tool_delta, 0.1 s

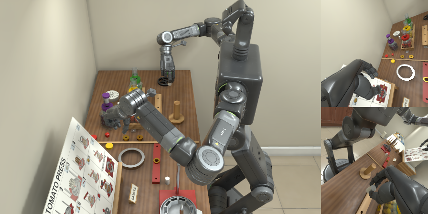R 56 1015 1491, 0 100 0, 16 0 -99, 11, tips 14 32 124, 24 58 126, 6 59 125, -10 42 57, -22 41 52. L -150 857 929, 0 100 0, 72 0 -70, 26, tips 14 -26 124, 24 -67 125, 6 -67 125, -10 -40 66, -22 -39 60. Base. Camera 1191, 0 63 78, 100 0 0

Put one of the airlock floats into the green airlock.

R457478466500500510489t503515495i498491497m500494497r500501499l500500500 L500500500500500500501t500500500i500500500m500500500r500500500l500500500 B500500500
